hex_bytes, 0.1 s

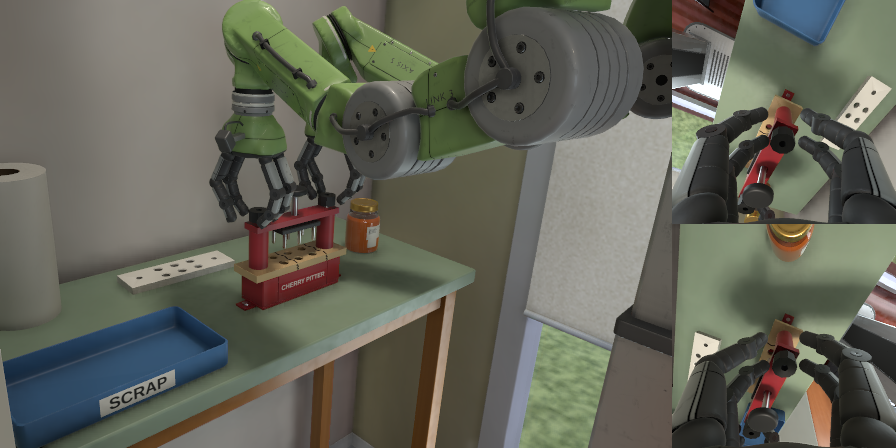R 7 278 959, 0 100 0, 93 0 -37, 35, tips 18 -25 147, 18 25 147, -18 26 147, -18 -26 146. L -109 280 826, 0 100 0, -93 1 37, 35, tips 18 26 147, 18 -26 147, -18 -25 147, -18 26 146. Base. Camera 1246, 2 33 94, 100 -6 0

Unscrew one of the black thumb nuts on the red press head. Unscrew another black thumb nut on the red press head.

7FC8328038037FFAE0B8B8008008008008008008008008008008008007FB8338007F9802ACAB89800800800800800800800800800800800800800800800
